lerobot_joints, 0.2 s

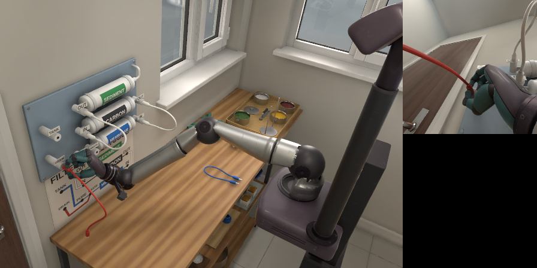R joints -4 91 46 50 -68 -74 6, 714 410 360, 58 81 5, -8 0 100, 3, tips 20 33 107, 19 56 108, 6 45 63, -11 43 55, -22 42 50. Torso joints 803. Camera -38 939 1108, 38 -73 -57, -85 -51 9
{"j1.pos": -4.0, "j2.pos": 91.3, "j3.pos": 45.9, "j4.pos": 50.2, "j5.pos": -68.5, "j6.pos": -73.8, "j7.pos": 5.5, "grip.pos": 3, "thumb_x.pos": 19.6, "thumb_y.pos": 32.7, "thumb_z.pos": 106.8, "index_x.pos": 19.0, "index_y.pos": 56.4, "index_z.pos": 107.5, "middle_x.pos": 6.2, "middle_y.pos": 45.4, "middle_z.pos": 62.7, "ring_x.pos": -10.6, "ring_y.pos": 43.3, "ring_z.pos": 55.4, "little_x.pos": -22.1, "little_y.pos": 42.3, "little_z.pos": 50.2, "t1.pos": 803.4}

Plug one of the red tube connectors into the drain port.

{"j1.pos": -4.6, "j2.pos": 91.8, "j3.pos": 45.7, "j4.pos": 47.6, "j5.pos": -68.5, "j6.pos": -73.0, "j7.pos": 7.1, "grip.pos": 1, "thumb_x.pos": 19.4, "thumb_y.pos": 52.7, "thumb_z.pos": 94.2, "index_x.pos": 22.9, "index_y.pos": 36.5, "index_z.pos": 92.6, "middle_x.pos": 6.2, "middle_y.pos": 45.4, "middle_z.pos": 62.8, "ring_x.pos": -10.8, "ring_y.pos": 43.4, "ring_z.pos": 55.3, "little_x.pos": -21.5, "little_y.pos": 41.8, "little_z.pos": 50.7, "t1.pos": 803.3}
